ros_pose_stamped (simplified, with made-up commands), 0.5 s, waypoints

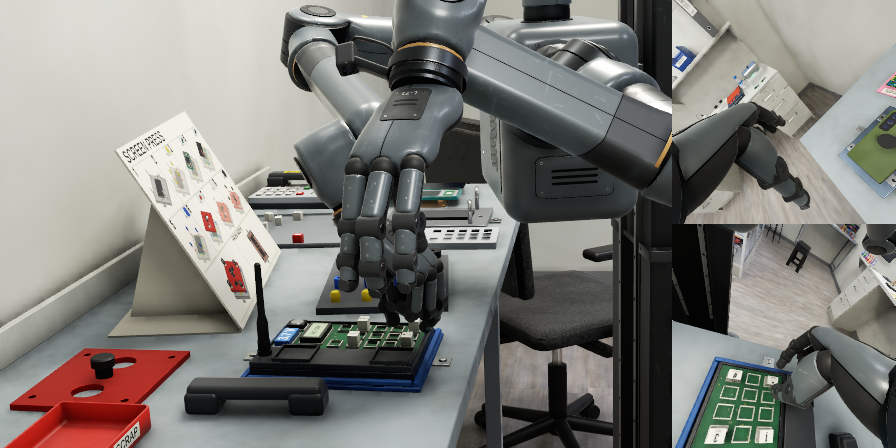R 260 201 59, 6 -17 -98, -84 53 -15, 12, tips 17 26 124, 25 66 124, 6 44 75, -13 40 67. L 283 598 248, -2 2 -100, -39 -92 -1, 96, tips 17 13 122, 29 -106 123, 6 -107 125, -18 -107 121. Base. Camera 297 1381 460, 4 -97 -23, -100 -2 -6
right_pose: {position: {x: 0.2601, y: 0.2008, z: 0.0588}, orientation: {x: 0.477, y: -0.874, z: 0.092, w: 0.013}}
right_gripper: {position: 0.0121}
right_thumb: {thumb_x: 0.0166, thumb_y: 0.0263, thumb_z: 0.1236}
right_index: {index_x: 0.0253, index_y: 0.0663, index_z: 0.1245}
right_middle: {middle_x: 0.0056, middle_y: 0.0435, middle_z: 0.0752}
right_ring: {ring_x: -0.0131, ring_y: 0.0402, ring_z: 0.0667}
left_pose: {position: {x: 0.2831, y: 0.5976, z: 0.2482}, orientation: {x: -0.980, y: 0.201, z: 0.010, w: 0.009}}
left_gripper: {position: 0.0960}
left_thumb: {thumb_x: 0.0169, thumb_y: 0.0126, thumb_z: 0.1220}
left_index: {index_x: 0.0291, index_y: -0.1060, index_z: 0.1235}
left_middle: {middle_x: 0.0056, middle_y: -0.1069, middle_z: 0.1246}
left_ring: {ring_x: -0.0180, ring_y: -0.1070, ring_z: 0.1210}
base: {forward: 0.0000, left: 0.0000, turn_left: 0.000}

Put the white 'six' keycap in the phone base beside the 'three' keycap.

right_pose: {position: {x: 0.2735, y: 0.1734, z: 0.1704}, orientation: {x: 0.450, y: -0.889, z: 0.089, w: 0.014}}
right_gripper: {position: 0.0144}
right_thumb: {thumb_x: 0.0166, thumb_y: 0.0246, thumb_z: 0.1235}
right_index: {index_x: 0.0251, index_y: 0.0685, index_z: 0.1245}
right_middle: {middle_x: 0.0056, middle_y: 0.0435, middle_z: 0.0753}
right_ring: {ring_x: -0.0131, ring_y: 0.0402, ring_z: 0.0668}
left_pose: {position: {x: 0.2829, y: 0.5973, z: 0.2485}, orientation: {x: -0.980, y: 0.201, z: 0.010, w: 0.009}}
left_thumb: {thumb_x: 0.0168, thumb_y: 0.0126, thumb_z: 0.1220}
